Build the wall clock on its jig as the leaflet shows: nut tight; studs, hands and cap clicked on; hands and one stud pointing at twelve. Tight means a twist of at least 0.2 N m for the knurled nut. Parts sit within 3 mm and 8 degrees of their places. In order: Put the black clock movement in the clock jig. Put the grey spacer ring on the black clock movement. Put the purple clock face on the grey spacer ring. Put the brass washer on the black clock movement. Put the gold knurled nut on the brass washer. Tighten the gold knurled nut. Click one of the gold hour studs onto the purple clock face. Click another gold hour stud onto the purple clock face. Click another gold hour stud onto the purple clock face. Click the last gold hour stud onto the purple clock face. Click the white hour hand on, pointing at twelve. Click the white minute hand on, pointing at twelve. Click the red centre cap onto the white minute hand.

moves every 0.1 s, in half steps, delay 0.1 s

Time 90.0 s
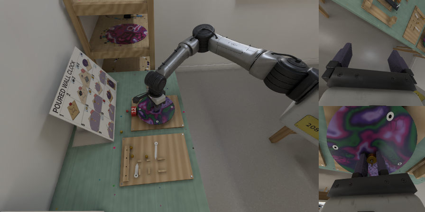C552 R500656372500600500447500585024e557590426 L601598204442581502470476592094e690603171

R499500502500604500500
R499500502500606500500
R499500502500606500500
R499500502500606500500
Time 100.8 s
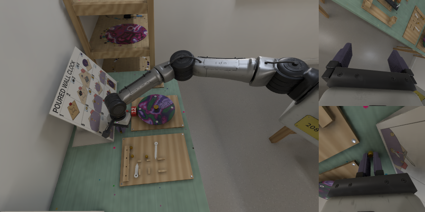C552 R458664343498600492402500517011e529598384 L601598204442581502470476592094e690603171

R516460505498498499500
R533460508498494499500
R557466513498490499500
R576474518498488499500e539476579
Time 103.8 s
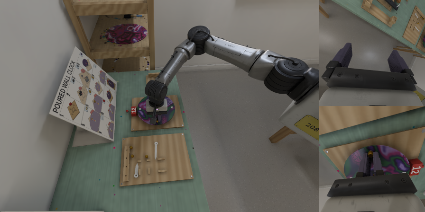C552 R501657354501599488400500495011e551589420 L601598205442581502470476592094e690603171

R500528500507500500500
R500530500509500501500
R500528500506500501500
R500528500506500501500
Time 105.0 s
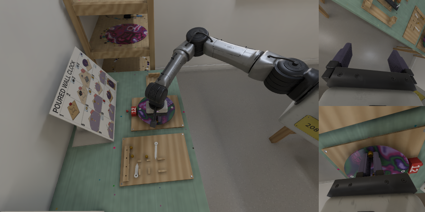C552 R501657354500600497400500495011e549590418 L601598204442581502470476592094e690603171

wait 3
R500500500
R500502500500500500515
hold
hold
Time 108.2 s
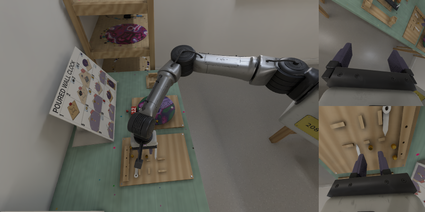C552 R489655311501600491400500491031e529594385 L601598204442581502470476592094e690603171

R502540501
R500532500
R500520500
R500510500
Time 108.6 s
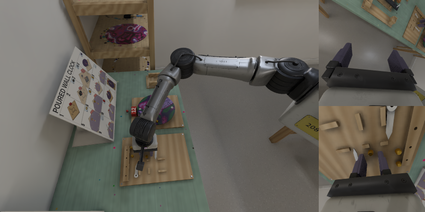C552 R489662312500600491400500491031e529596384 L601598204442581502470476592094e690603171

hold
R500500500
R500498500500500500468
hold
R500500500
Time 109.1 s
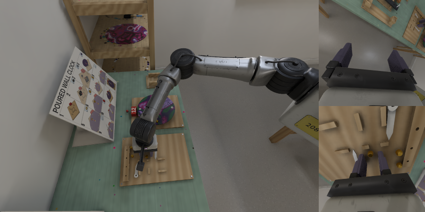C552 R489662312500600491400500491031e529596384 L601598204442581502470476592094e690603171

hold
hold
hold
hold
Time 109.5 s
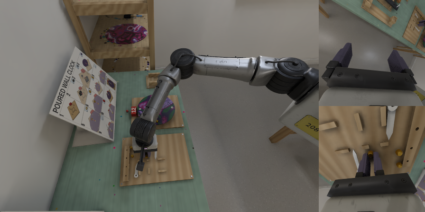C552 R489662312500600491400500491011e529597384 L601598204442581502470476592094e690603171

hold
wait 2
R502484501
R504468505500496500500
R508460519500486500500
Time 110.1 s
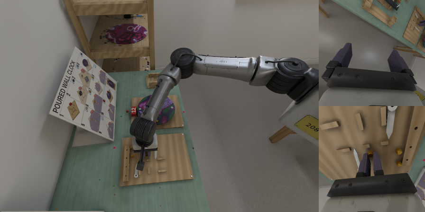C552 R490659312500600491401499490011e529595386 L601598204442581502470476592094e690603171

R513462536500474500500
R525470555500460500500
R536480573498448499500
R541490583499440497500
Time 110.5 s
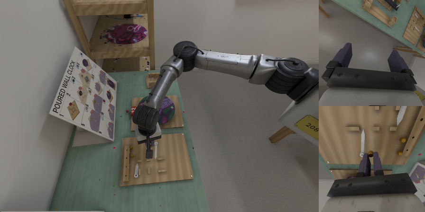C552 R495652323503600491408499461011e534593397 L601598204442581502470476592094e690603171

R543498589499436497500
R541500590499434497500
R541498590501434498500
R543498591501434498500
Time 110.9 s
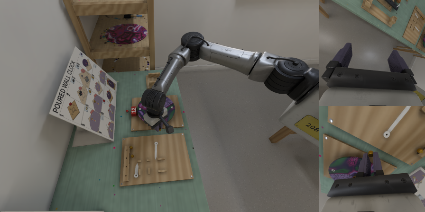C552 R504652343508599493437500422011e545590413 L601598204442581502470476592094e690603171

R543498591499434497500
R543500589499434497500
R540502585499436497500
R533506573501446498500e551496543 Le500500500
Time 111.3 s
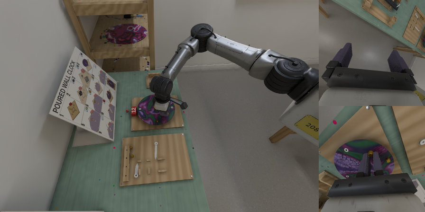C552 R513652363511599498482500402011e557587426 L601598204442581502470476592094e690603171

R526510558501458498500
R518514536500472500500
R509514520500484500500
R502508508
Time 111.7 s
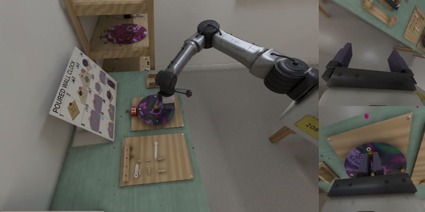C552 R517654372512599501505500400011e564587431 L601598204442581502470476592094e690603171

hold
hold
hold
R503500499
R503502499
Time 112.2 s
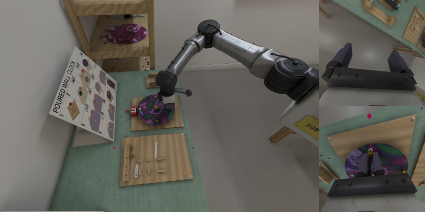C552 R517655372512599501506500400011e564587431 L601598204442581502470476592094e690603171

R502502501
R502502501
hold
hold
hold
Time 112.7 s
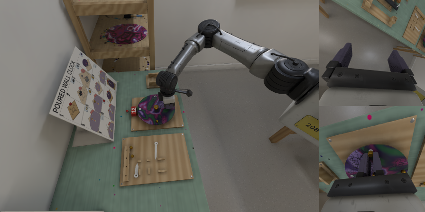C552 R518655372512599501506500400011e564587431 L601598204442581502470476592094e690603171

R500502500
R500506500
R500508500
R500508500
R500514500
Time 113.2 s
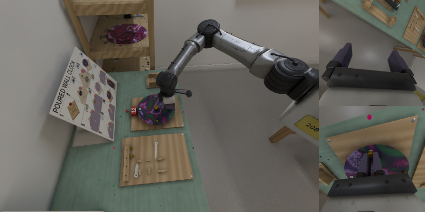C552 R518656372512599501506500400011e564587431 L601598204442581502470476592094e690603171

R502518501
R502522501501498503500
R502526501501500505500
R502528501500500507500
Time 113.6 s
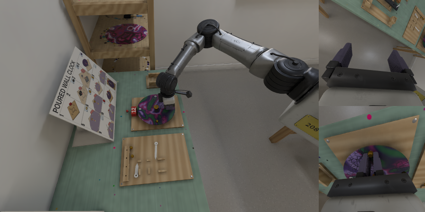C552 R518657372510599501506500400011e564587431 L601598205441581502470476592094e690603171

R502528501501500505500
R502528501501500505500
R502528501500500507500
hold
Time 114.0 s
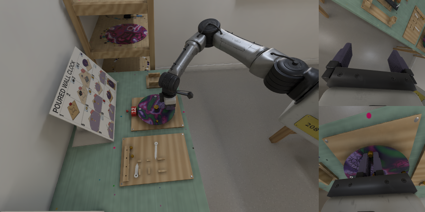C552 R518657372505600500506500400011e565587432 L601598205441581502470476592094e690603171

R502524501501500503500
R502518501
R502510501
R502502501
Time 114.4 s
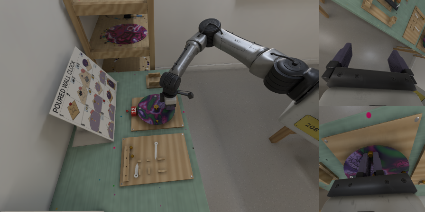C552 R518657372504600500506500400011e566587432 L601598204442581502470476592094e690603171

R502496501
R502496501
hold
R500498500
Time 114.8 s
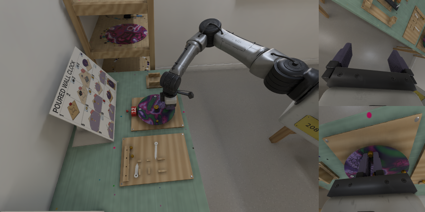C552 R518657373503600501506500400011e566586433 L601598204442581502470476592094e690603171

hold
hold
R500500500
R500502500500500500515
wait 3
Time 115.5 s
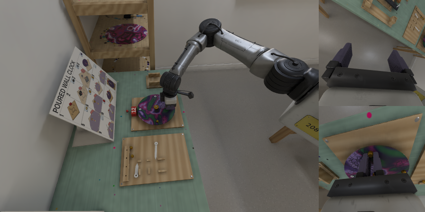C552 R518657373503600501506500400018e566586433 L601598204442581502470476592094e690603171

hold
hold
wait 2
R499490497500496500500
R497478493500488500505
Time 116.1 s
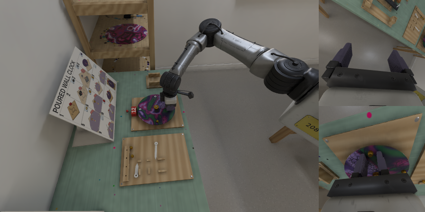C552 R518656372503600501507500400026e566586433 L601598204442581502470476592094e690603171

R488474486500476500500
R479476476500462500500
R473484467501446498500
R470494461501434498500
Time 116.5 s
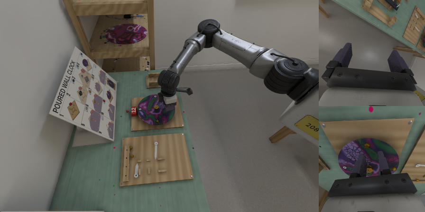C552 R514651368504600502535501406031e561587429 L601598204442581502470476592094e690603171

R466500456501428498500
R465502458501424498500
R465502458500424500500
R464502455500424500500
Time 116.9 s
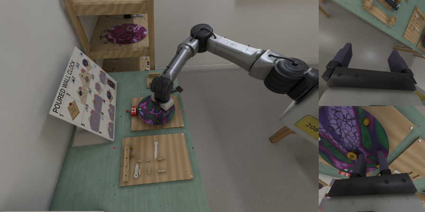C552 R506651358503600504580500440031e552589421 L601598204442581502470476592094e690603171

R464502455500424500500
R464502455502424501500
R464500455502426501500e462502458
R464500455502424501500e466498459
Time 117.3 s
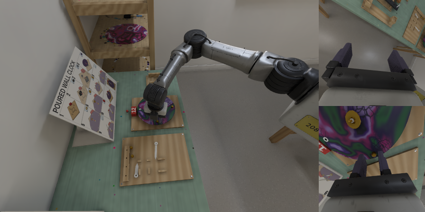C552 R498652348500600506600500493031e543591412 L601598204442581502470476592094e690603171

R463500457500424500500
R466504456500424500500
R464502455502424501500
R464502455502424501500
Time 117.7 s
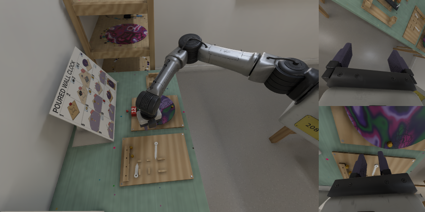C552 R490652338497600506587500549031e537591402 L601598204442581502470476592094e690603171

R464502455502424501500
R464502455501424503500
R464502455501426503500e479498457
R466502456499426502500
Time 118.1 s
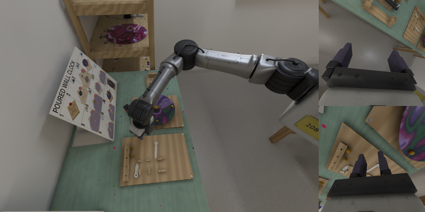C552 R483652328493600504546500589031e532592393 L601598204442581502470476592094e690603171

R467500457499430502500
R470502461502436501500
R476500469502448501500
R483500478499464502500
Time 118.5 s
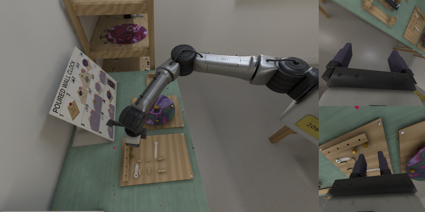C552 R476652320492600500500500600031e528593384 L601598204442581502470476592094e691603171

R492500490499482502500
R498500499500494500500
R500500500
hold
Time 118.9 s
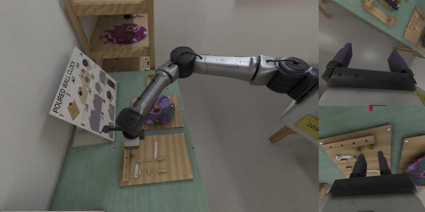C552 R475652318492600499491500600031e528593383 L601598204442581502470476592094e690603171

R500502500
R499512502
R499524502
R500536500
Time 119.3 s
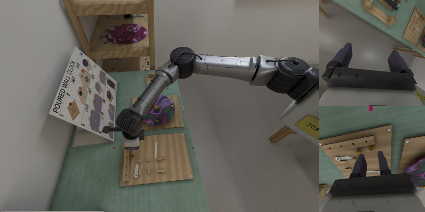C552 R475655318492600499492500600031e528594382 L601598204442581502470476592094e690603171

R500540500
R502532501499500502500e498504496
R500520500
R499508502
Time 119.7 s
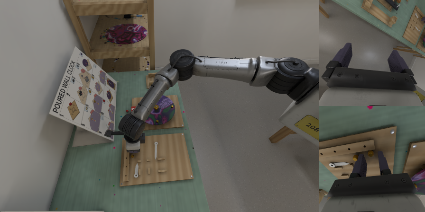C552 R475662318491600499492500600031e528596381 L601598204442581502470476592094e690603171

hold
hold
R501500498500500500469
hold
hold
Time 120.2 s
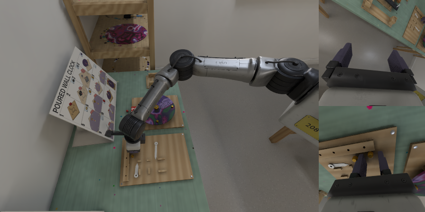C552 R475662318491600499492500600031e528596382 L601598204442581502470476592094e690603171

hold
hold
hold
hold
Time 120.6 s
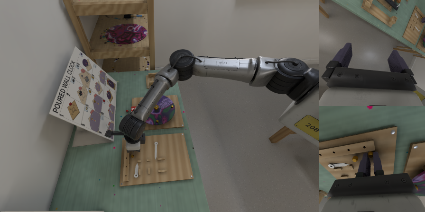C552 R475662318491600499492500600011e528596382 L601598204442581502470476592094e690603171

hold
R500488507
R501476514
R503470534
R508470556
R513476580502502501500
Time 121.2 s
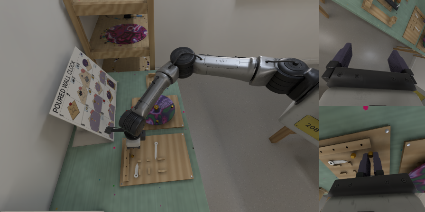C552 R476657324491600499492500600011e530594389 L601598204442581502470476592094e690603171

R514482597501502503500
R514486604
R517490608
R515492607500500500500
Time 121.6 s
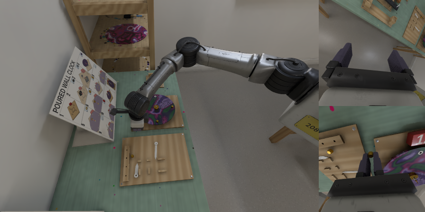C552 R478653345489599499492500600011e539591406 L601598204442581502470476592094e690603171

R514494602499502502500
R511498586
R509504566502500501500
R506510541502500501500
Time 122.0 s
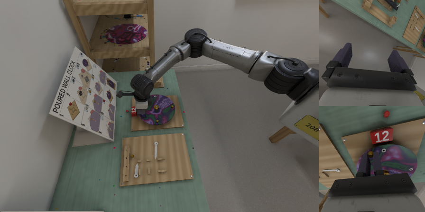C552 R481653367488599499493500600011e549590418 L601598204442581502470476592094e690603171

R504512521
R502508508
hold
hold
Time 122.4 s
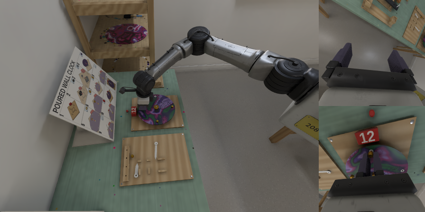C552 R482654370488599499493500600011e550590420 L601598204442581502470476592094e690603171

hold
R499502502
hold
R500502500
R500502500
hold
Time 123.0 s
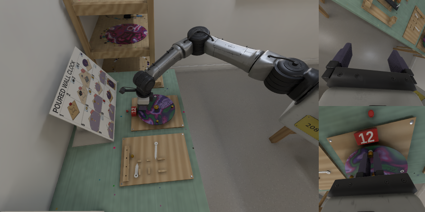C552 R482655370488599499493500600011e550590420 L601598204442581502470476592094e690603171

hold
hold
R500502500
R500506500
R500508500
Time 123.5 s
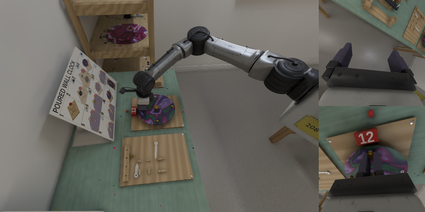C552 R482656370488599499493500600011e550590419 L601598204442581502470476592094e690603171

R500510500
R500514500
R502518501499500497500
R502522501500500496500
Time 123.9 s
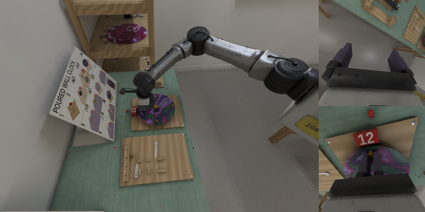C552 R482657370488599499493501600011e550590419 L601598204442581502470476592094e690603171

R502526501
R502528501501500494500
R502528501501500494500
R502528501501500494500
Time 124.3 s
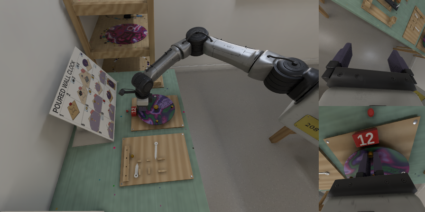C552 R482657370493600499493500600011e548590418 L601598205441581502470476592094e690603171

R502528501501500494500
R502528501500500496500
R502526501
R502518501
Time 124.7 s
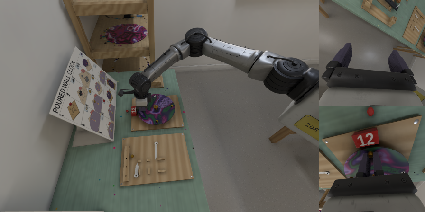C552 R482657370497600499493500600011e548591417 L601598205441581502470476592094e690603171

R502510501
R502502501
R502496501
R502496501
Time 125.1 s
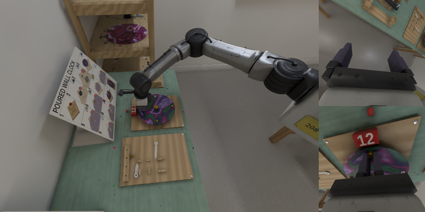C552 R482657370496600500493500600011e548591417 L601598204442581502470476592094e690603171

hold
hold
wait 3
R500502500501500498515
hold
